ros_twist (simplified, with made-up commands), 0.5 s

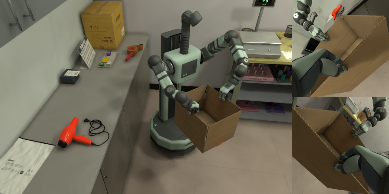R 498 -269 931, 0 0 -100, -1 100 0, 0, tips 13 31 104, 17 43 105, 3 43 104, -10 42 103. L 492 -9 932, -1 0 -100, -1 100 0, 0, tips 14 -32 104, 18 -43 106, 4 -44 105, -11 -44 102. Base. Camera 1232 -957 1895, -68 35 -64, 49 87 -4

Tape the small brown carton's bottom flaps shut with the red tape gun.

right_twist: {linear: {x: 0.000, y: 0.000, z: 0.087}, angular: {x: 0.00, y: 0.00, z: 0.00}}
right_gripper: {position: 0.000}
right_thumb: {thumb_x: 0.000, thumb_y: 0.000, thumb_z: 0.000}
right_index: {index_x: 0.000, index_y: 0.000, index_z: 0.000}
right_middle: {middle_x: 0.000, middle_y: 0.000, middle_z: 0.000}
right_ring: {ring_x: 0.000, ring_y: 0.000, ring_z: 0.000}
left_twist: {linear: {x: 0.001, y: -0.001, z: 0.087}, angular: {x: 0.00, y: 0.00, z: 0.00}}
left_gripper: {position: 0.000}
left_thumb: {thumb_x: 0.000, thumb_y: 0.000, thumb_z: 0.000}
left_index: {index_x: 0.000, index_y: 0.000, index_z: 0.000}
left_middle: {middle_x: 0.000, middle_y: 0.000, middle_z: 0.000}
left_ring: {ring_x: 0.000, ring_y: 0.000, ring_z: 0.000}
cmd_vel: {linear: {x: 0.000, y: 0.000}, angular: {z: 0.000}}
